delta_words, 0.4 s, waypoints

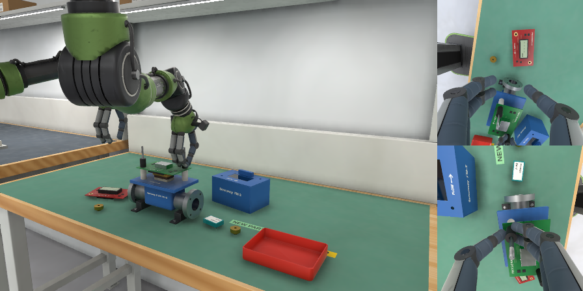R -97 246 939, 0 100 0, -53 0 -85, 9, tips 0 -15 145, 12 11 146, -12 12 147. L -325 186 1010, 0 100 1, 35 -1 94, 45, tips 0 32 145, 12 -31 147, -12 -30 147. Base. Camera 404, 0 21 98, 100 0 0

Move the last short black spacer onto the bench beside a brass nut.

R away 1 cw 1 close 9t500506498i500496498m500495498 L right 9 up 28 near 13 cw 1 open 1t500500500i500499500m500499500 B500500500
